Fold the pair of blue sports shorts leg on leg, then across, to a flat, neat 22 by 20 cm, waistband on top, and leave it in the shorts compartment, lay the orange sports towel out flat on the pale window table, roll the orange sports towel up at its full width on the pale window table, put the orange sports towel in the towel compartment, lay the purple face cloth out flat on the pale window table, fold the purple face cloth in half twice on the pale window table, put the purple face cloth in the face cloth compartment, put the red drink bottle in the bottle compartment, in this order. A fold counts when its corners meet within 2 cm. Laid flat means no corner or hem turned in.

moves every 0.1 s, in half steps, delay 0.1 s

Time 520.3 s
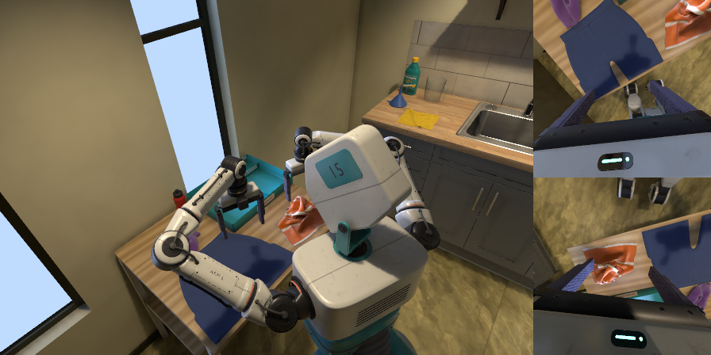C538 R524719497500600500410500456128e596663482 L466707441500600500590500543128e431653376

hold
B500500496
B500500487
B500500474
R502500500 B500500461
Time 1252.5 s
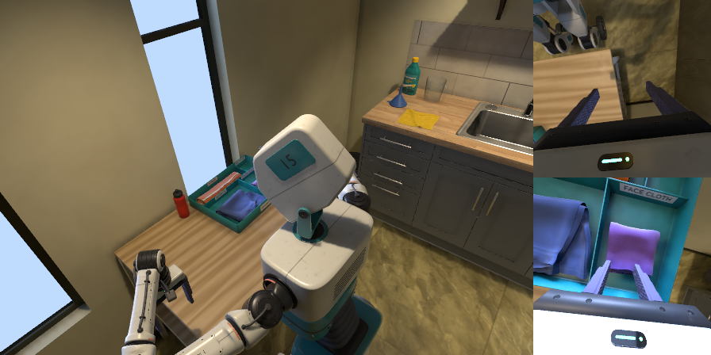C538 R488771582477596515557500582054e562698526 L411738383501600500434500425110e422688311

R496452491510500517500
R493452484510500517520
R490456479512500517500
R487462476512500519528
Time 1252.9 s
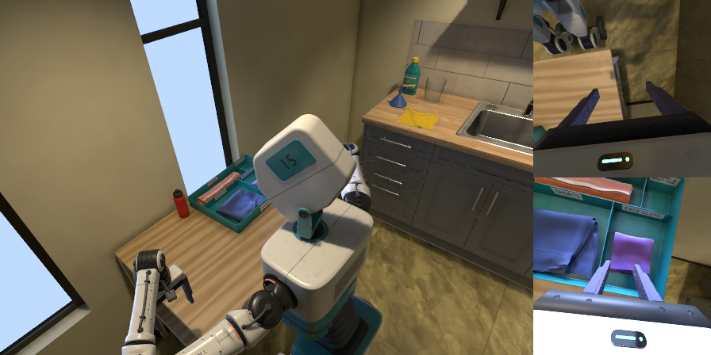C538 R487760579466591524557499582054e573695525 L411738383501600500434500425110e422688311

R485466474512500521500
R482468471514500520508
R479474466514500520500
R477478466512500519500
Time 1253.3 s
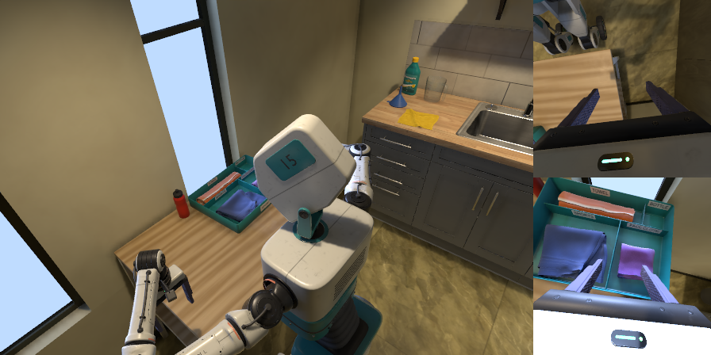C538 R484753573453582533557499582090e584694523 L411738383501600500434500425110e422688311

R487488478506500512500
hold
hold
R500502500
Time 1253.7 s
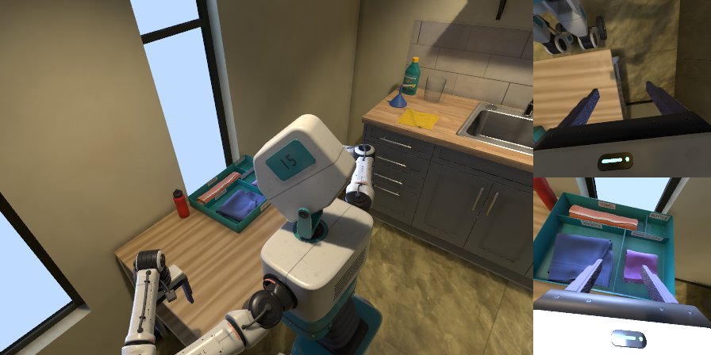C538 R481751569447577537557500582090e588695522 L411738383501600500434500425110e422688311

hold
hold
R471484485505498505500
R443466472507496512500
R432462468509494514500e472490506
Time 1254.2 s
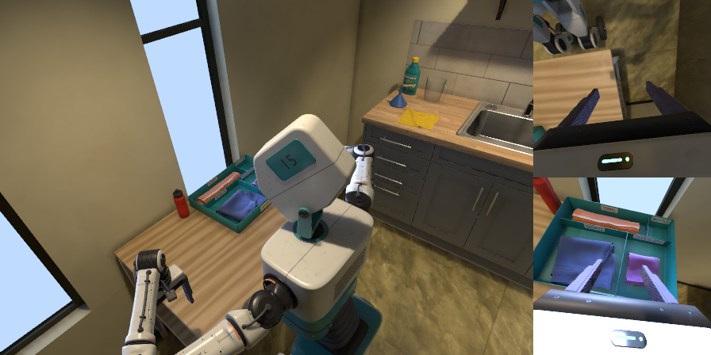C538 R477748567445574538556500583090e587695522 L412738383501600500434500425110e422688311

R432462468509494514500
R432464468507494514500
R432466468507494514500
R431468470509496512500
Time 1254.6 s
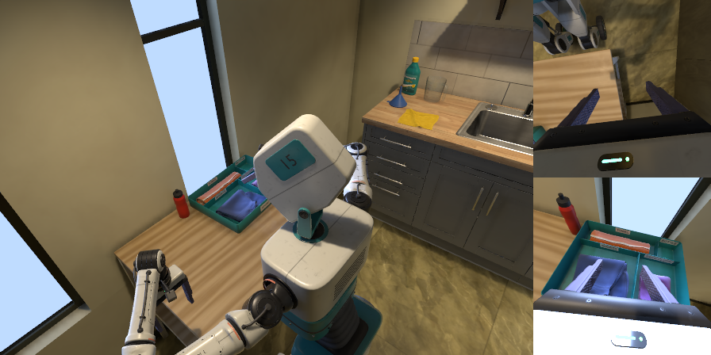C538 R462740560436566539552501585090e581694524 L411738383501600500434500425110e422688311

R431470470509496512500
R429472469507494514500
R429474469507496514500
R429474469507498514500e448500502
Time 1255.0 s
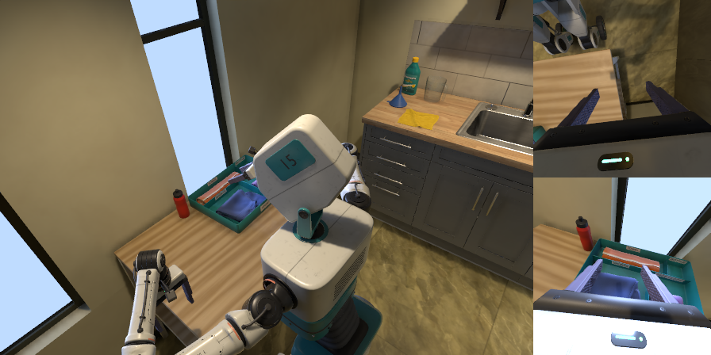C538 R446734553428557541549500587090e571694526 L411738383501600500434500425110e422688311

R429476471507498512500
R426476473507496512500
R426478473507498512500
R426478473507498514500
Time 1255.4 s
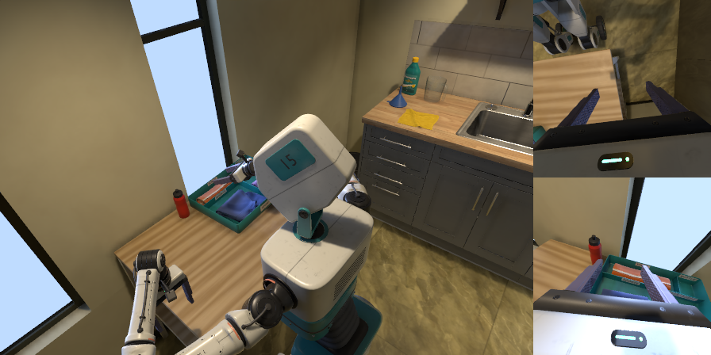C538 R429728547423548542548500588090e558695526 L411738383501600500434500425110e422688311

R424478474507498514500
R423480476507498512500e440510486
R423480476506498512500e434504483
R423482476506498512500e437510479 Le503498497
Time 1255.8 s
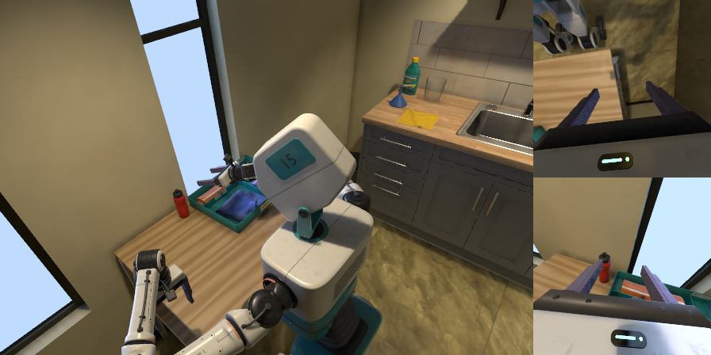C538 R412723541418538543546500589090e544698523 L411738383501600500434500425110e422688311

R423484478507498512500e434514474
R421484478507498514500
R427490479506498512500
R456492488504498507500
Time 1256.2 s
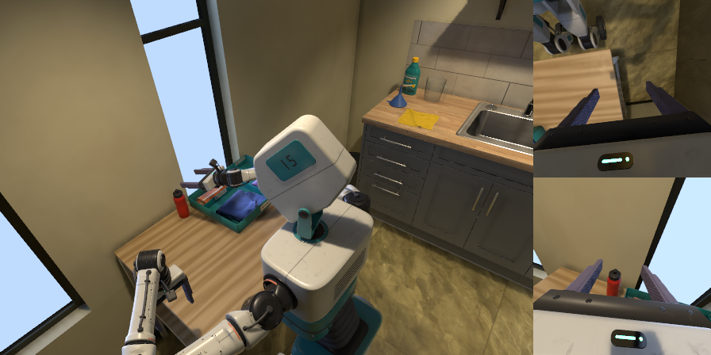C538 R395720536414528543545500589090e529701518 L411738383501600500434500425110e422688311

hold
R502500500
hold
hold
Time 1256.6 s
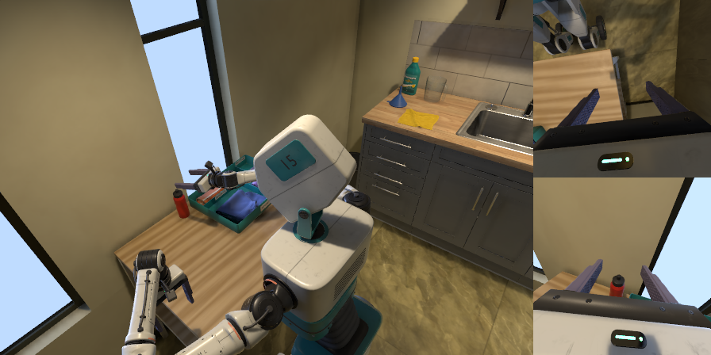C538 R391720535414526543545499590090e524702515 L411738383501600500434500425110e422688311

R500506500 L500508500
R500518500e500518500 L500520500e500520498
R500532500e500534500 L498532500e500538500
R500544500e500544500 L498542500e500548500
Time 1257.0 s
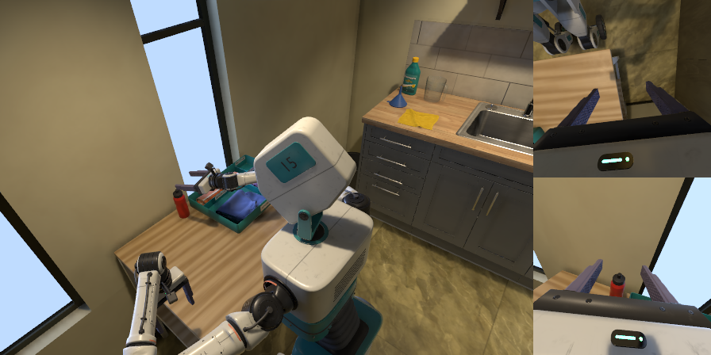C538 R391723535414526543544500590090e524704515 L411742383501600500434500425110e422689311

R500550500e500550500 L500550500e500548498
R500556500e500552498 L500556500e500548498
R500546500e500544500 L500546500e500540498
R500538500e500538500 L500538500e500538498
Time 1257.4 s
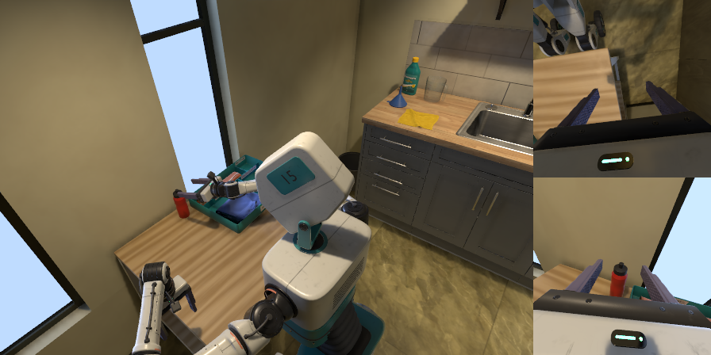C538 R391734535414526543544499590090e524715515 L411753383501600500434500425110e422700310

R500538500e500538500 L500536500e500538500
R500540500e500538500 L500540500e500538500
R500538500e500538500 L500538500e500538500
R500536500e500538500 L502536500e500538500
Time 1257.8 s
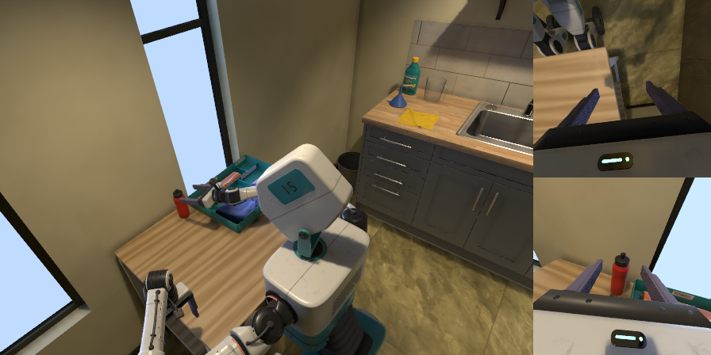C538 R391743535414526543544499590090e524723515 L411762383501600500434500425110e423709310

R500538500e500540500 L502538500e500540500
R500540500e500540500 L500540500e500542500
R500538500e500538500 L500538500e500540500
R500530500e500532500 L500530500e500536500
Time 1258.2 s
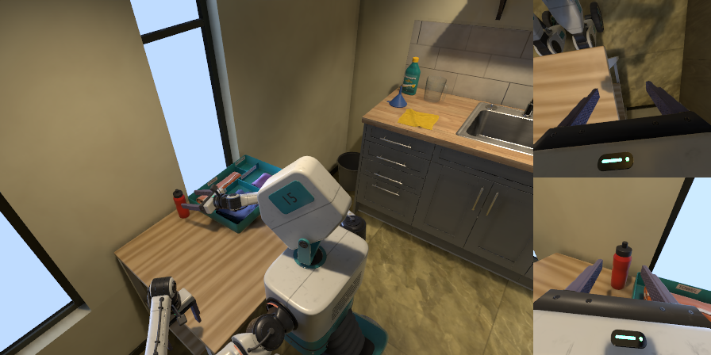C538 R391751535414526543544499590090e524732515 L411770383501600500434500425110e422718310

R500518500e500522500 L500518500e500526500
Re500510500
R500498500
hold
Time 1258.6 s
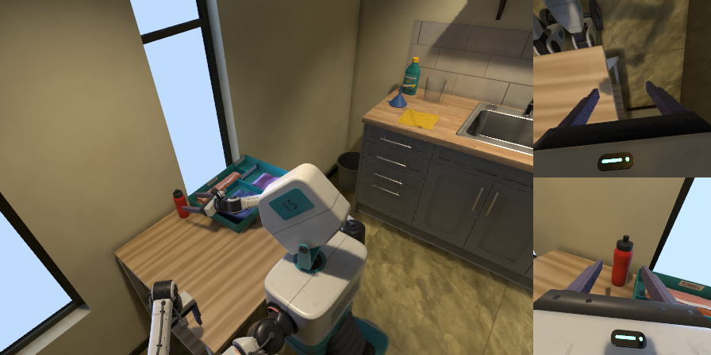C538 R391754535414526543544499590090e524737515 L411773383501600500434500425110e422723311

hold
hold
R486504507 L500500500
R472506516500500502496
R465508519
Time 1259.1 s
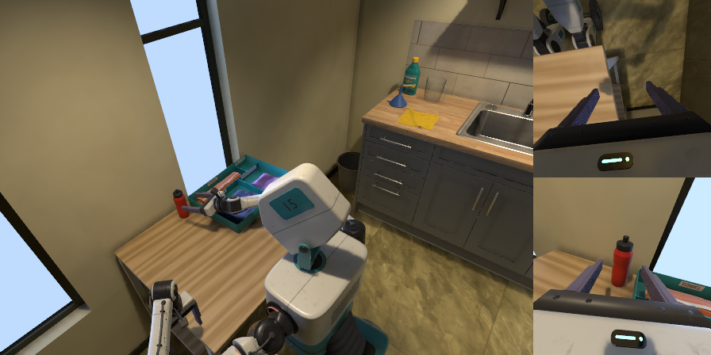C538 R390755536414526543544499590090e523737514 L411773383501600500434500425110e422723311

R467506517500500500493
R468506515
R467506517
R467508517
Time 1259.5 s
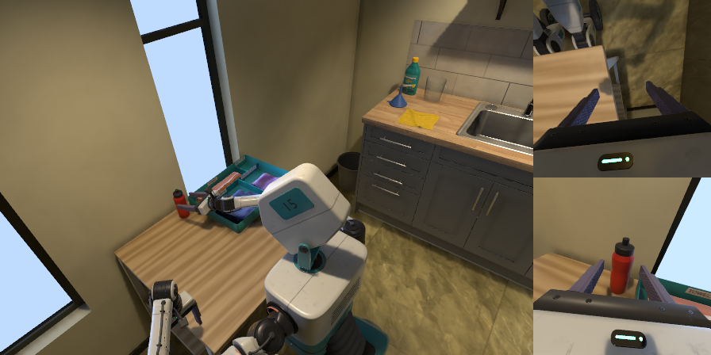C538 R382756540413526543544500590083e516737509 L411773383501600500434500425110e422723311

R467508517500500500495
R465506517
R468504515
R481504510
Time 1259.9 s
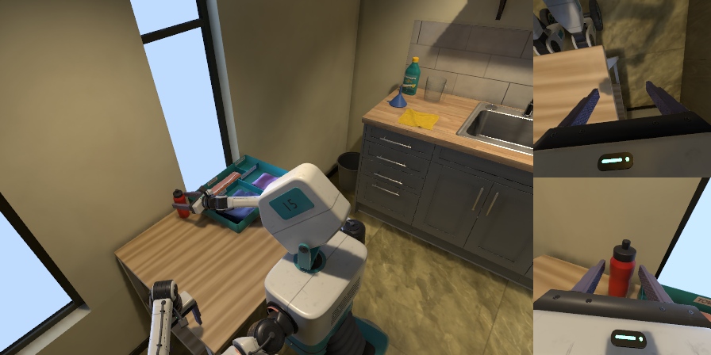C538 R375758544413526543544500590078e507737501 L411773383501600500434500425110e422723311

hold
L500500500
hold
R500500500500502500488
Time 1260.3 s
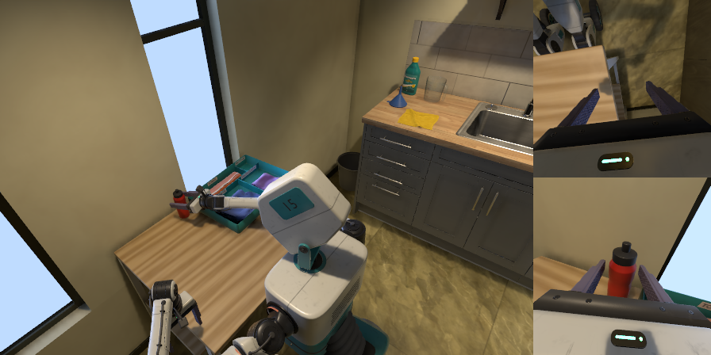C538 R372758545413526543544500590078e504736497 L411773383501600500434500425110e422723311

hold
hold
hold
R502500500500500500492
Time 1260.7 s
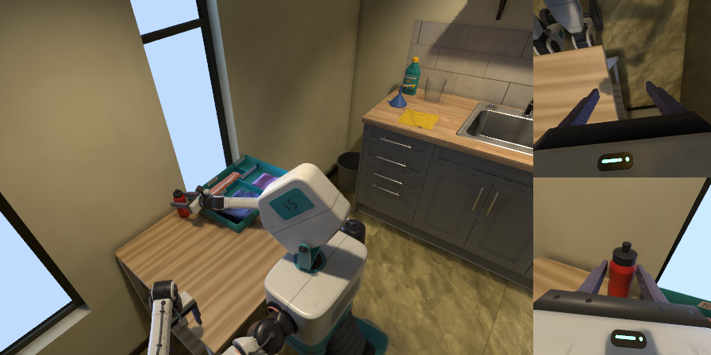C538 R372758545414526543545500589066e503736497 L411773383501600500434500425110e422723311

hold
hold
hold
R498500500500500500494
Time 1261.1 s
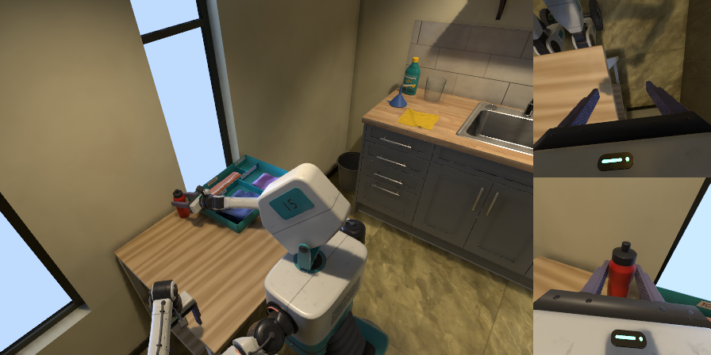C538 R373758545414526544545500589058e504736497 L411773383501600500434500425110e422723311

hold
hold
hold
R500502500500500500494
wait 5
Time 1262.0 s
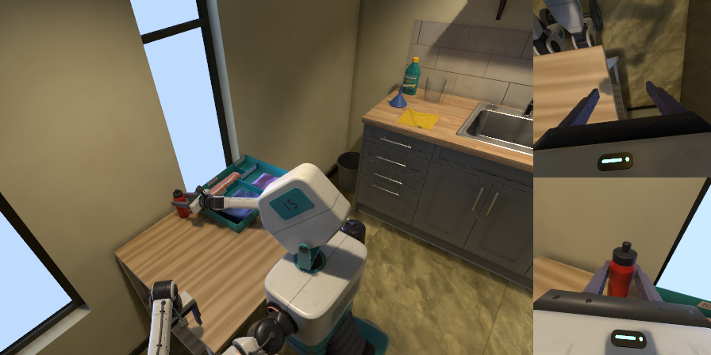C538 R372758545414525544545500589054e503736497 L411773383501600500434500425110e422723311

hold
R500472500
R502444500
R502430499
R504434499498500500500e506456508 Le500502500
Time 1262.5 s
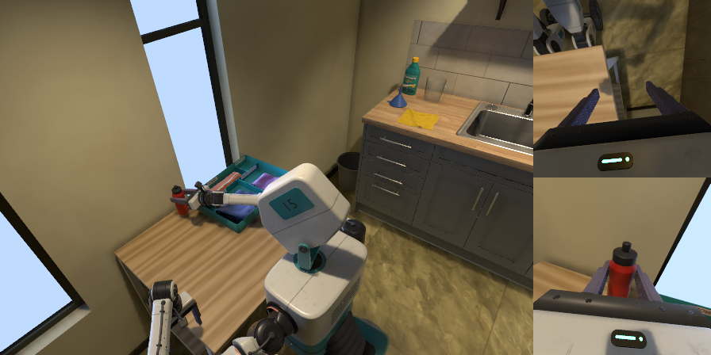C538 R373750545414526544545500589054e504733498 L411773383501600500434500425110e422723311

R515436506498502500500
R529442515500504500500
R536464521500506500500
R538484523500506500500
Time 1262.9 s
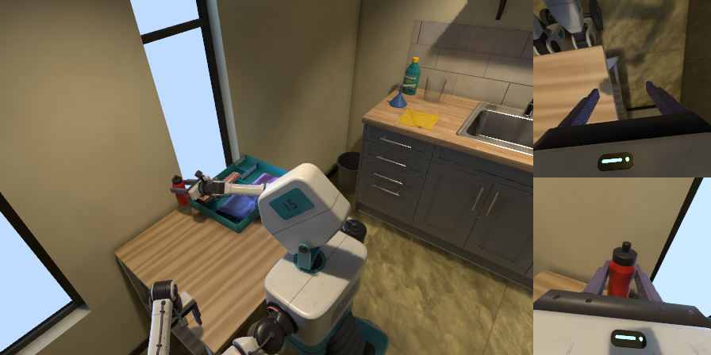C538 R377737547415526545547500588054e508725502 L411773383501600500434500425110e422723311

R539496527500508500500
R539496534500508500500
R542498539500508500500
R545498543500508500500
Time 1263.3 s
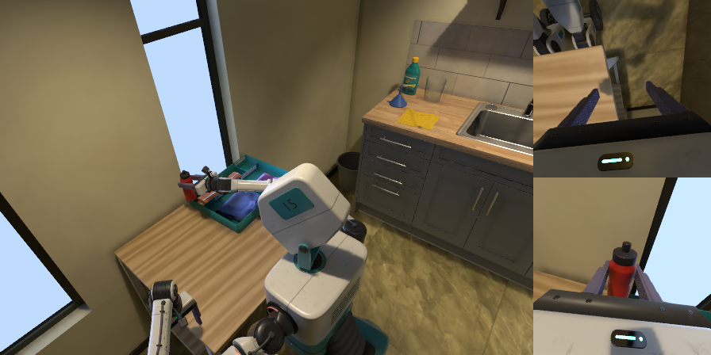C538 R386736553418526550552500585054e515724509 L411773383501600500434500425110e422723311

R544498547500508500500
R546498550500508500500e532492522
R547498552500510500500
R547496554500510500500
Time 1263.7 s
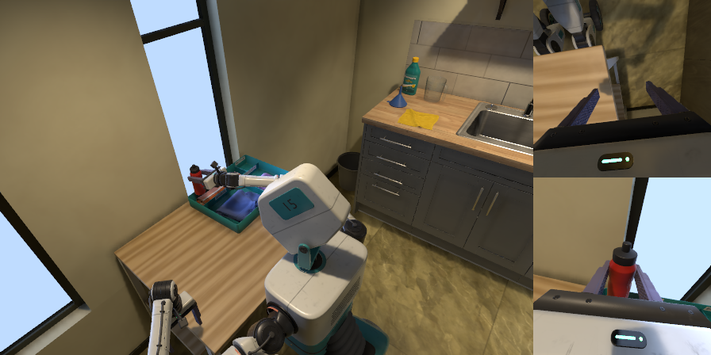C538 R396736564421526556558500582054e523724514 L411773383501600500434500425110e422723311

R547498556500508500500
R549500556500508500500
R547500554500508500500
R545498554500510500500
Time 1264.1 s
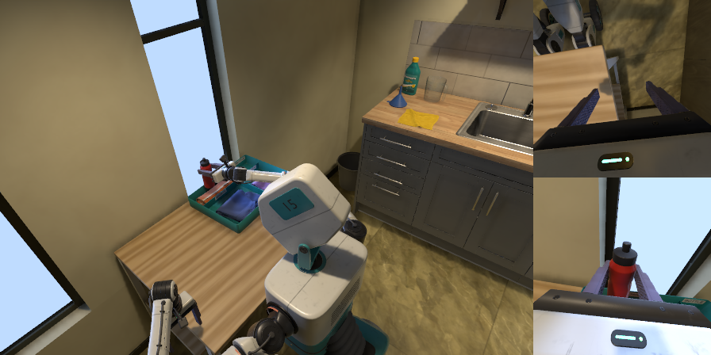C538 R407735576425526561563500578054e530724518 L411773383501600500434500425110e422723311

R543498553500510500500
R544500551500510500500e525496508
R544500549500508500500e522496509
R544498551500508500500e523500507
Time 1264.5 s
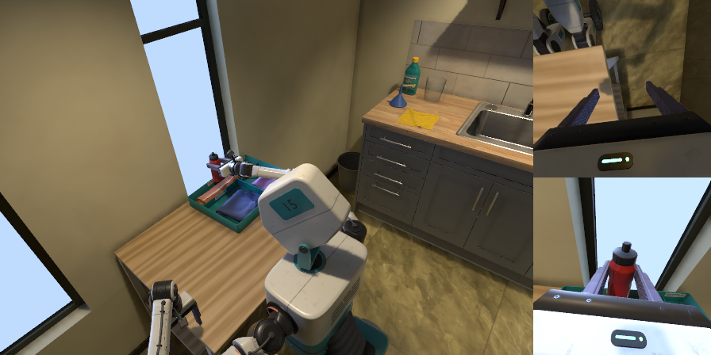C538 R417735588430526566568500573054e535724520 L411773383501600500434500425110e422723311

R542500551500510500500e515500506
R540502550500510500500e514498503
R542500551500510500500
R543500553500510500500
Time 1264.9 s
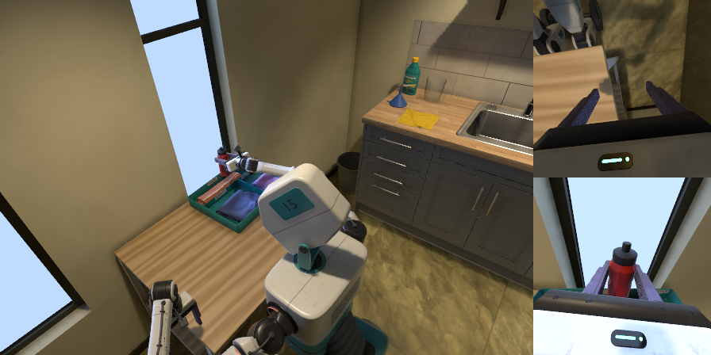C538 R426736599434526571573500568054e539724522 L411773383501600500434500425110e422723311

R541500553500508500500
R539502552500508500500
R539502552502510500500
R538502550502510500500
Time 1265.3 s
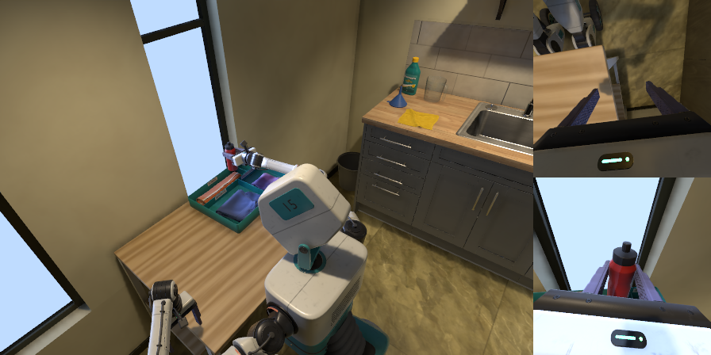C538 R436736611439526575578501563054e541724522 L411773383501600500434500425110e422723311

R538502550500510500500
R537502552500510500500
R534502549500508500500
R534504547500508500500
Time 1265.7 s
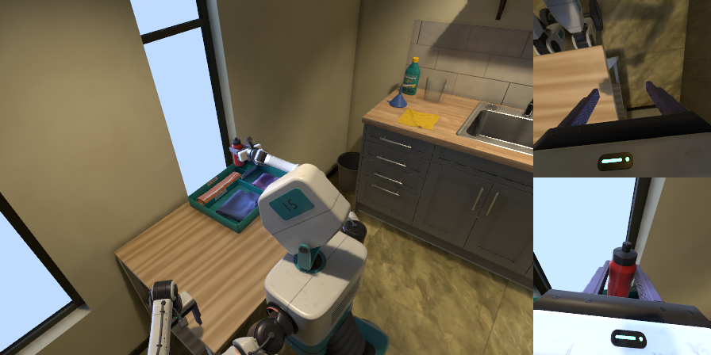C538 R444736623445526579582500557054e540725522 L411773383501600500434500425110e422723311

R532516546500508500500
R527528543500508500500
R516522526
hold
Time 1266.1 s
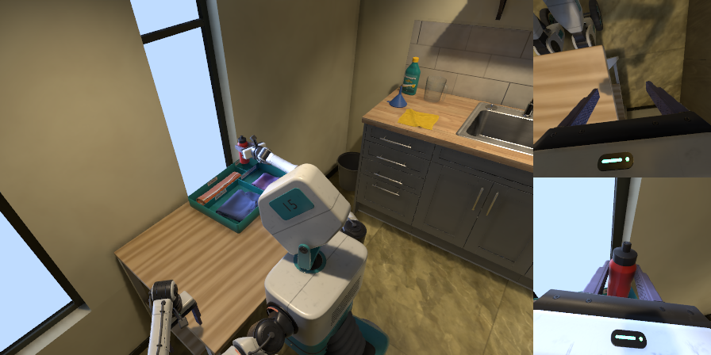C538 R450741632449526582585501553054e534726520 L411773383501600500434500425110e422723311

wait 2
R500500500
hold
R500502500
R500510500
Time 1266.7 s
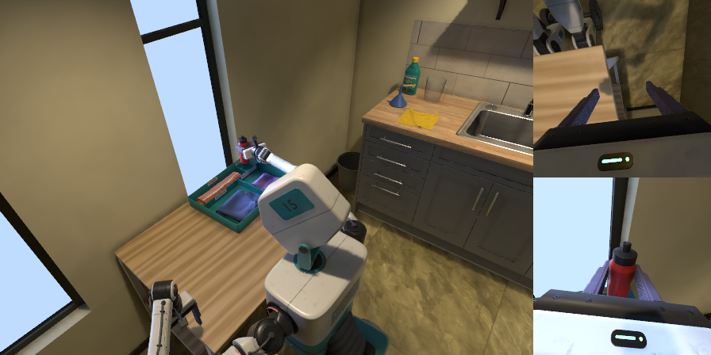C538 R451741632449526582585500552054e534727520 L411773383501600500434500425110e422723311

R500520500
R500526500
R500526500
R500524500
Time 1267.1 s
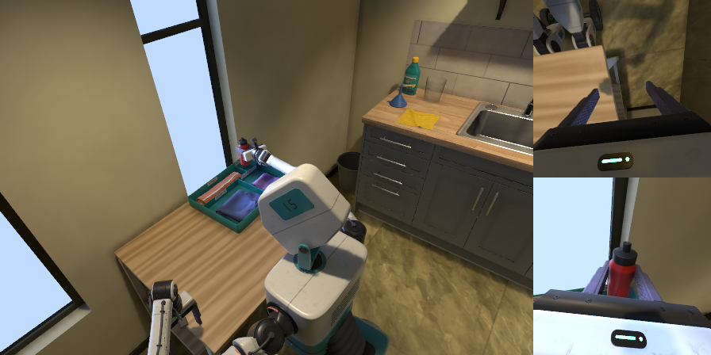C538 R451745632449526582585500552054e534729520 L411773383501600500434500425110e422723311

R500524500
R500526500
R500524500
R500524500
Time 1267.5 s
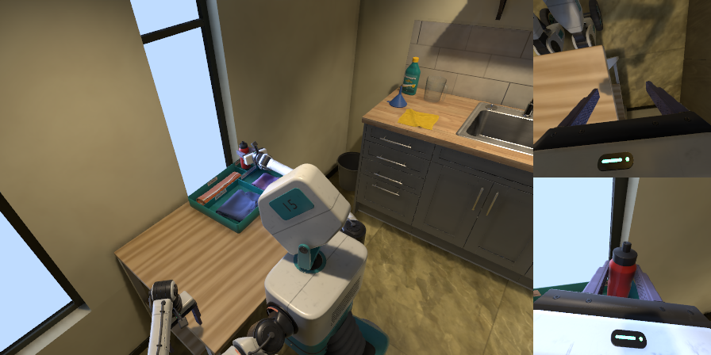C538 R451750632449526582585500552054e534731520 L411773383501600500434500425110e422723311

R498524500502500499500
R498514500
hold
hold
